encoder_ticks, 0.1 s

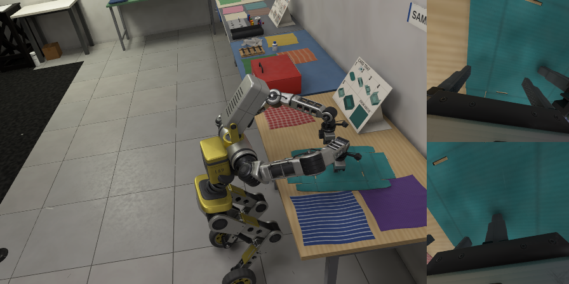R joints -54 142 45 95 -53 56 54, 491 -180 816, 8 25 -97, -30 -92 -26, 0. L joints 115 -9 -121 52 -47 80 32, 507 -61 856, -1 -3 -100, -31 -95 4, 110. Torso joints 227. Base. Camera -216 -1299 2006, 9 80 -59, 96 -23 -15
1432,3663,2556,3128,1444,2687,2665,0,3358,1946,674,2643,1512,2959,2416,110,227,0,0,2048

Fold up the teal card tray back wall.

1425,3665,2554,3127,1443,2682,2664,0,3354,1950,672,2647,1509,2954,2414,110,227,0,0,2048
